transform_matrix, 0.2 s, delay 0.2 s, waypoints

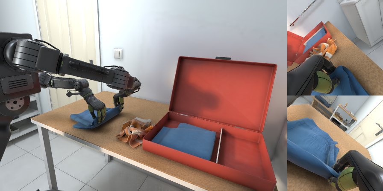R 540 -210 48, -1 7 -100, 6 100 7, 5, tips 17 32 125, 22 52 126, 4 51 126, -13 47 121, -28 49 109. L 329 -222 51, 0 -7 -100, -1 100 -7, 2, tips 15 -42 123, 21 -59 126, 4 -59 125, -13 -55 122, -27 -55 110. Base. Camera -293 -843 501, 84 44 -33, 48 -88 4
right matrix: -0.998 0.061 -0.009 0.540 0.060 0.996 0.073 -0.210 0.014 0.072 -0.997 0.048; gripper: 0.005; thumb: 0.017 0.032 0.125; index: 0.022 0.052 0.126; middle: 0.004 0.051 0.126; ring: -0.013 0.047 0.121; little: -0.028 0.049 0.109
left matrix: -1.000 -0.008 0.001 0.329 -0.008 0.997 -0.071 -0.222 -0.001 -0.071 -0.997 0.051; gripper: 0.002; thumb: 0.015 -0.042 0.123; index: 0.021 -0.059 0.126; middle: 0.004 -0.059 0.125; ring: -0.013 -0.055 0.122; little: -0.027 -0.055 0.110
base: 0.000 0.000 0.000

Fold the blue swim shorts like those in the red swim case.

right matrix: -0.998 0.062 -0.004 0.567 0.062 0.995 0.073 -0.207 0.009 0.072 -0.997 0.048; gripper: 0.000; thumb: 0.015 0.040 0.122; index: 0.021 0.047 0.124; middle: 0.004 0.048 0.125; ring: -0.013 0.048 0.122
left matrix: -1.000 -0.007 0.002 0.328 -0.007 0.998 -0.063 -0.222 -0.001 -0.063 -0.998 0.051; gripper: 0.000; thumb: 0.018 -0.064 0.112; index: 0.020 -0.042 0.119; middle: 0.004 -0.051 0.122; ring: -0.012 -0.050 0.120
